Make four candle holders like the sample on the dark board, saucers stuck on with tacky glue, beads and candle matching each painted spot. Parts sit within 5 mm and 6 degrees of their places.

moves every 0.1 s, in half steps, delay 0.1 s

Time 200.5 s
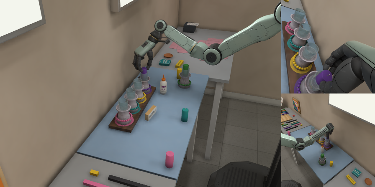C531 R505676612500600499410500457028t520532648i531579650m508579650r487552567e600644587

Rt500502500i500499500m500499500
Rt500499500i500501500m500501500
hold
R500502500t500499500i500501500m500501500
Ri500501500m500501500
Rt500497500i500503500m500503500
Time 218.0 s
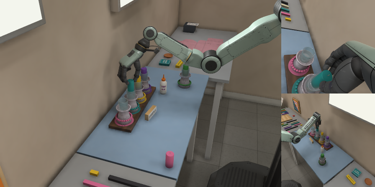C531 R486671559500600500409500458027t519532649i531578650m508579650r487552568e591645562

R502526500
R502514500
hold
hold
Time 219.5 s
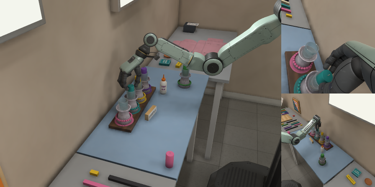C531 R487676559500600500409500458043t519525649i531587650m508588650r487551570e592647561

Rr500499506
Rr500498505
Rr500498504
hold
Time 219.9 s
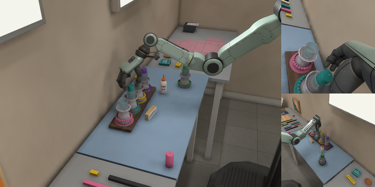C531 R487676559499600500409499458051t519521649i531591650m508592650r487549578e592647561

R501484494
R508458481r500500501
R521450451
R537464414
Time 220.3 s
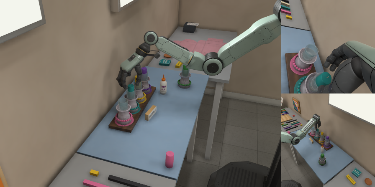C531 R488670556499600500409499458051t519521649i531591650m508592650r487548579e592647559

R547482387
R551494380
R551500380
R550502382
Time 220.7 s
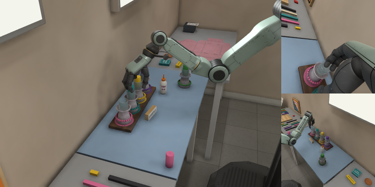C531 R498667532499600500409499458051t519521649i531591650m508592650r487548580e599654547

R550500384
R550500382
R550502382
R550504382
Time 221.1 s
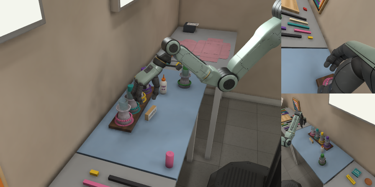C531 R510667505499600500409499458051t519521649i531591650m508592650r487548580e606659535

R550512382
R550520384
R549532388
R546546393
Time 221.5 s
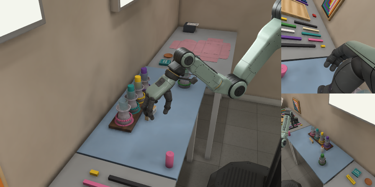C531 R521670479499600500409499458051t519521649i531591650m508592650r487548580e614661524

R541566407
R533584425
R523590450
R509580475
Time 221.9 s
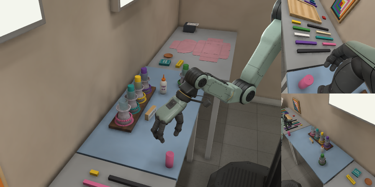C531 R530686460500600501409500458051t519521649i531591650m508592650r487548580e622664519

R504556493
R500524500
hold
hold
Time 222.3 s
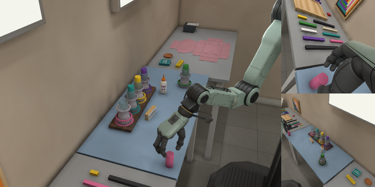C531 R531696458500600500409500458051t519521649i531591650m508592650r487548580e624666520

hold
hold
R500512502
R500524502500500498500
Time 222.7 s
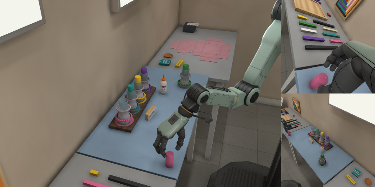C531 R530697458499600500409499458051t519521649i531591650m508592650r487548580e624666521

R500526500
R500522500
hold
hold
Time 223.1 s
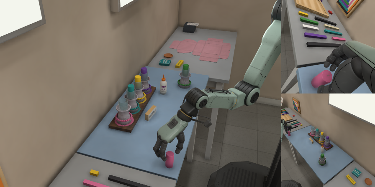C531 R531702458501600500409501458051t519521649i531591650m508592650r487548580e625666521

R500500500
hold
Rt500502500i500498500m500498500
Rt500505500i500494500m500494500
Rt500509500i500491500m500491500
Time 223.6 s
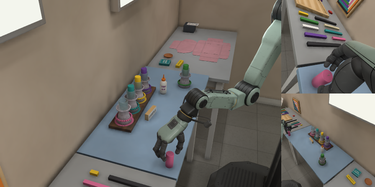C531 R530702458500600500409500458049t520522649i531590650m508591650r487548580e625666521

Rt500511500i500489500m500489500
Rt500511500i500494500m500489500
Rt500508500i500494500m500494500
Rt500500499i499498499m500499499
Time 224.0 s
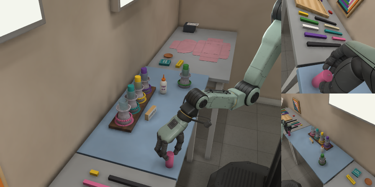C531 R530702458500600500409500458029t520532649i531580650m508580651r487548580e625666521

Rt500503498i499496499m500498498r500500499
Rt500507498i499496499m500496498r500500496
Rt501510498i499496499
R500494500t501510498i499495499m500495499r500500496
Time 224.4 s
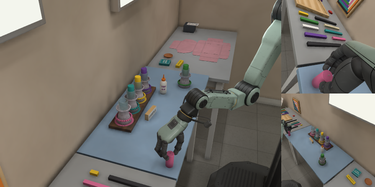C531 R530702458500600500409500458028t519531648i531578650m508579650r487548577e625666521

R500470502t501510498r500500497
R497440503r500500497
R489412514m500495498r500500497
R482398527r500501497
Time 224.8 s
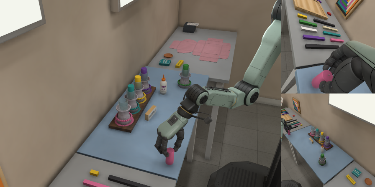C531 R530693459500600500409500458027t520532648i531578650m508579650r487548573e622665520

R470398545
R458408560r500501497
R449424573
R441438581
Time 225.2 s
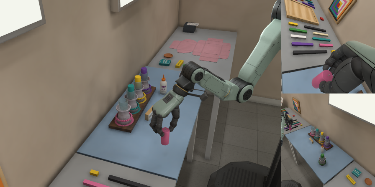C531 R522671469500600500409500458027t520532648i530578650m508579650r487550570e611659521

R438450589i500495499r500501498
R437462591
R435474592
R434480596
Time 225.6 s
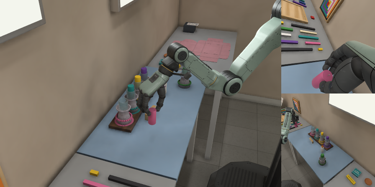C531 R506661492501600500409501458027t520532648i531578650m508579650r487551568e599652529

R434484596
R432488596
R432494596
R434498594
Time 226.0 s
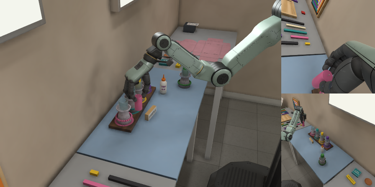C531 R491659513501600500409501458027t520532648i531578650m508579650r487551567e589645539

R440500589
R445504582
R458514562
R473522539
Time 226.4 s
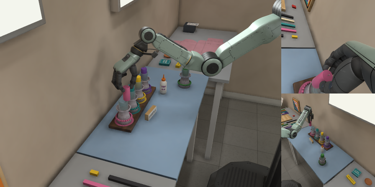C531 R480659530501600500409501458027t520532648i531578650m508579650r487551567e583637548

R488516518
hold
R500500498
R500500498
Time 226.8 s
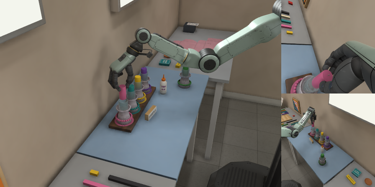C531 R477662533501600500409500458027t520532648i531578650m508579650r487551567e582636549

R500504498
R500520500
R500538500498498500500
R500548500
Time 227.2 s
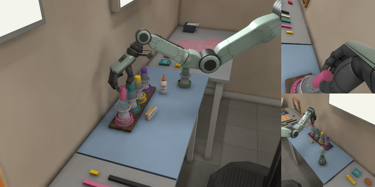C531 R477665533501600500409500458027t520532648i531578650m508579650r487551567e583638549

R500548500
R502540500
R502528500
R500512500
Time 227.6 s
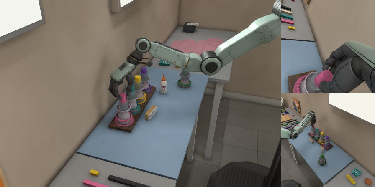C531 R477676533501600499410500457027t520532648i531578650m508579650r487551567e585640549

R500504500498500500500
hold
hold
Rt500507499i499496499m500497499r500501500
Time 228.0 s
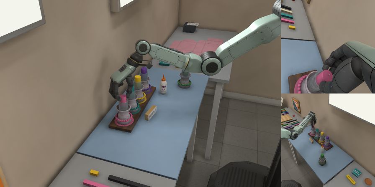C531 R477676533501600498410500457027t520532648i531578650m508579650r487551567e585640550

Rt500502500i500499500m500499500
Rt500499500i500501500m500501500r500499500
Rr500499500
Rt500499500i500501500m500501500
Ri500501500m500501500
Rt500497500i500504500m500503500
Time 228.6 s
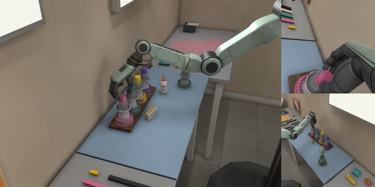C531 R477676533501600498410500457031t519530649i531579650m508580650r487550567e585640550

Rt500493500i500508500m500507500r500499503
Rt500491500i500511500m500510500r500499506
Rr500497508
Rt500497500r500499507
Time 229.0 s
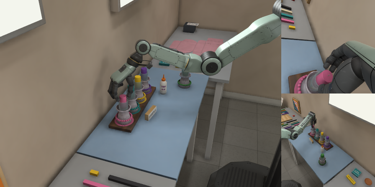C531 R477676533501600498410500457049t519522649i531590650m508590650r487549573e585640550

Rr500500506
hold
Ri499500500
R502494498r500500501
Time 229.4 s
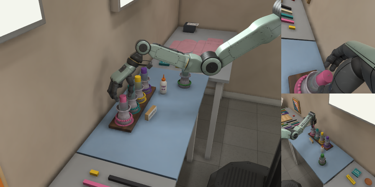C531 R477676533501600498410500457051t519521649i531591650m508591650r487549579e585640550

R503468497
R510442490
R535434463
R562444434
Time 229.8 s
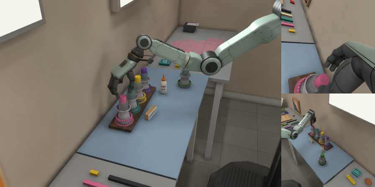C531 R481666530500600498410500457051t519521649i530591650m508591650r487549579e586641548

R577466419
R579486417
R567500429
R550502448
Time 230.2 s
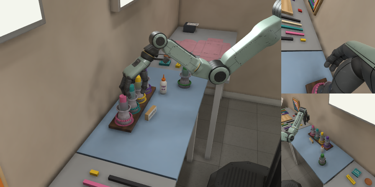C531 R497661513500600499410499457051t519521649i530591650m508591650r487549579e595650539

R529502471
hold
hold
hold
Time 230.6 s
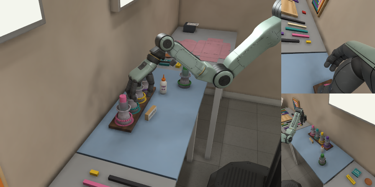C531 R501661509501600498410500457051t519521649i530591650m508591650r487549579e596651538

R500500500500500500500
hold
hold
hold
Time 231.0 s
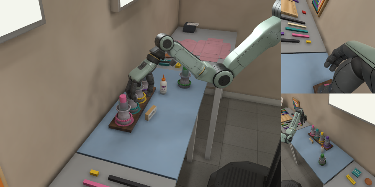C531 R501661509501600499410500457051t519521649i530591650m508591650r487549579e596651538

hold
hold
hold
hold
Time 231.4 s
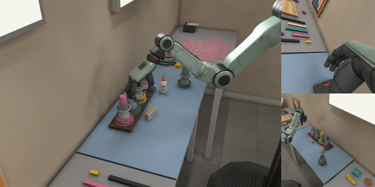C531 R501661509501600498410500457051t519521649i530591650m508591650r487549579e596651538

hold
hold
hold
hold
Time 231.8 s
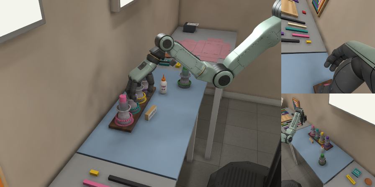C531 R501661509501600498410500457051t519521649i530591650m508591650r487549579e596651538

done
